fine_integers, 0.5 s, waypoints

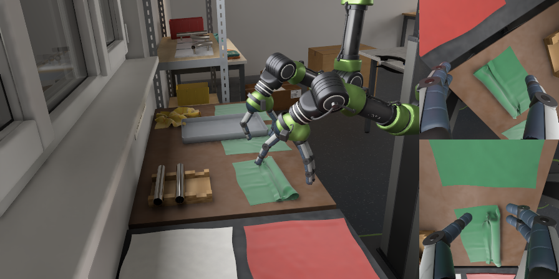R 461 -35 887, 0 0 -100, -100 -9 0, 60, tips 0 -39 145, 12 38 147, -12 38 147. L 451 250 903, 19 4 -98, 80 -59 13, 126, tips 0 75 145, 12 -74 147, -12 -74 146. Base. Camera 669 1107 1370, -3 -92 -39, -100 6 -7
46105,-3500,88698,23176,-21156,23,5981,0,-3911,14525,1152,3770,14678,-1151,3790,14660,45109,24967,90319,27395,13961,2860,12610,0,7488,14528,1151,-7419,14692,-1152,-7377,14645,0,0,0

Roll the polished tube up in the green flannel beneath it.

46111,-3493,88700,23177,-21157,24,6041,0,-3950,14521,1152,3806,14681,-1151,3826,14663,44601,22492,91486,28579,8797,5893,12610,0,7468,14559,1152,-7438,14717,-1152,-7422,14726,-6,-12,-3
